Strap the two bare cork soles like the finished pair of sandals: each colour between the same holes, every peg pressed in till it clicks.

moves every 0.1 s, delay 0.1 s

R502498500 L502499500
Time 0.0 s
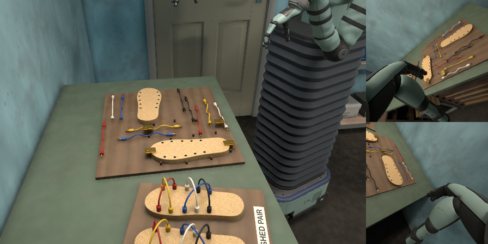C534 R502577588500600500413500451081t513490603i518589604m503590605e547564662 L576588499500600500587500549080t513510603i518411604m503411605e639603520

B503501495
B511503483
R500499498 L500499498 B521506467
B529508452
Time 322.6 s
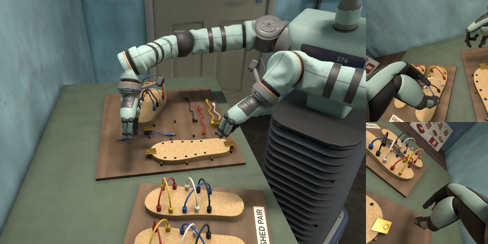C534 R462632428497600500484499401012t513522605i513557605m506537562e498595517 L528609403479594526574498567015t512480605i513441605m506464562e622572374

R492512524502492516500 L523490516494498493500
R492512523501491516500 L521491515495499493500
R493513523501491516500 L516493511497499494500
R493513524500492516500 L511495507498499496500
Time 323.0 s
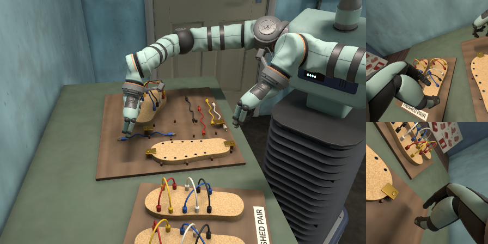C534 R457638439472596499498499400012t513522605i513557605m506537562e499597528 L537606409487597519572496570015t512480605i513441605m506464562e622564376

R492513524499492516500 L506497503
R491513524499492516500 L503498501
R492513523499492515500
R493511521499493514500
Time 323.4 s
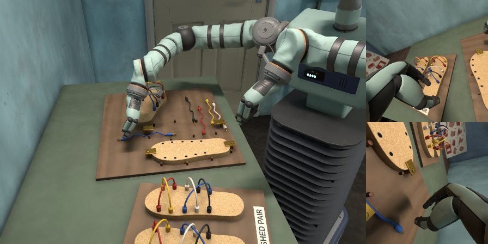C534 R452644449450586493511498401012t513522605i513557605m506537562e502598540 L538606410488598518571496570015t512480605i513441605m506464562e622562376

R495508516499495510500
R497504511499497507500
R500502505
hold
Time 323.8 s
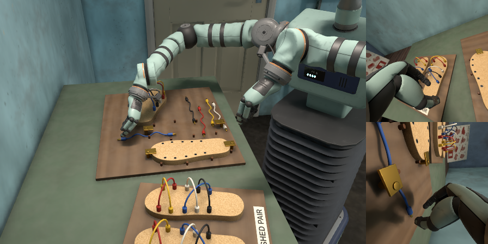C534 R450647454441580489517498401012t513522605i513557605m506537562e504598545 L538606410489598518571496570015t512480605i513441605m506464562e622562376

R501498500500500500500
hold
hold
hold
hold
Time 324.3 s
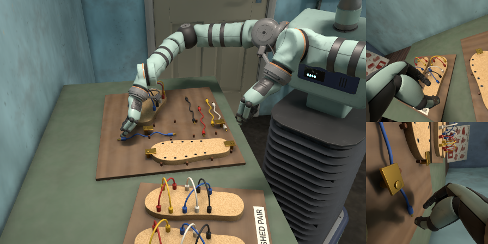C534 R450647454441580489517498401012t513522605i513557605m506537562e504598545 L538606410489598518571496570015t512480605i513441605m506464562e622562376

hold
L501497500
hold
L502498500
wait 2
R502502500
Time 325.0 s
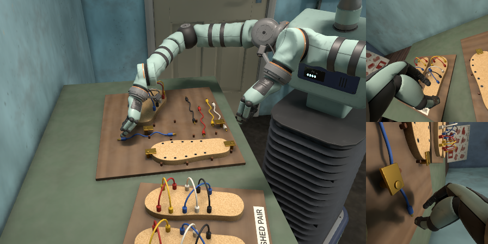C534 R450647454441580489517498401012t513522605i513557605m506537562e504598545 L538605410489598518571496570015t512480605i513441605m506464562e622562376

R502506500
R502510500500499500500
R503513500
R502511500
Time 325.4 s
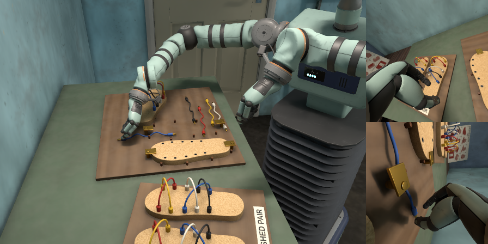C534 R450651454441580488518498402012t513522605i513557605m506537562e504601545 L538606410489598518571496570015t512480605i513441605m506464562e622562376

R502506501
R502502501
hold
hold
